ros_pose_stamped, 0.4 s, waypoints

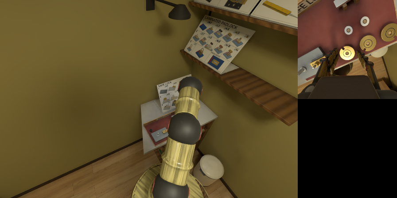R 253 -538 35, 0 0 -100, -75 -67 0, 69. Base. Camera 27 120 1084, 45 -54 -71, -77 -64 0
pose: {position: {x: 0.2532, y: -0.5382, z: 0.0352}, orientation: {x: 0.913, y: -0.408, z: -0.002, w: 0.001}}
gripper: {position: 0.0686}
base: {forward: 0.0000, left: 0.0000, turn_left: 0.000}

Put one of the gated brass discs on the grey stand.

pose: {position: {x: 0.2535, y: -0.5391, z: 0.0355}, orientation: {x: 0.913, y: -0.408, z: -0.001, w: 0.002}}
gripper: {position: 0.0436}
base: {forward: 0.0002, left: -0.0001, turn_left: 0.001}
